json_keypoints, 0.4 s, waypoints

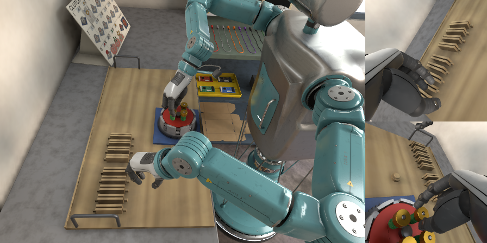R 466 58 963, 2 3 -100, 75 67 3, 2, tips 4 33 125, 27 57 126, 6 44 74. L 539 338 975, 0 1 -100, -90 44 0, 25, tips 15 -27 124, 24 -67 125, 6 -67 125. Base. Camera 508 676 1552, -8 -69 -72, -100 4 8
{"right": {"points": [463.9, 54.8, 1082.6, 457.9, 51.0, 962.3, 474.5, 65.8, 963.1], "thumb": [3.8, 33.1, 124.6], "index": [27.2, 57.3, 125.6], "middle": [6.2, 43.5, 73.8]}, "left": {"points": [538.7, 336.7, 1095.3, 518.8, 348.2, 975.3, 559.2, 328.2, 975.2], "thumb": [15.3, -26.7, 124.3], "index": [24.0, -66.8, 125.2], "middle": [6.3, -66.8, 124.9]}, "base": [0.0, 0.0, 0.000]}

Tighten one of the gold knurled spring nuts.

{"right": {"points": [465.8, 53.9, 1083.4, 460.2, 51.3, 963.2, 475.3, 64.7, 963.9], "thumb": [13.5, 35.8, 122.5], "index": [18.5, 57.2, 124.3], "middle": [6.1, 43.5, 73.9]}, "left": {"points": [538.2, 336.8, 1095.7, 518.4, 348.7, 975.7, 559.1, 328.2, 975.6], "thumb": [15.0, -26.4, 124.3], "index": [23.1, -67.4, 125.8], "middle": [5.8, -66.4, 124.8]}, "base": [-0.1, 0.4, 0.000]}
